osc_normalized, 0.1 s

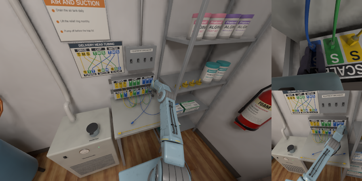R 821 -259 73, 51 0 -86, 1 100 1, 13. Camera 22 160 735, 77 -23 -59, -29 -96 0

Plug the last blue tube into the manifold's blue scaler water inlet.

[0.000, 0.000, 0.000, 0.000, 0.000, 0.000, 0.99]
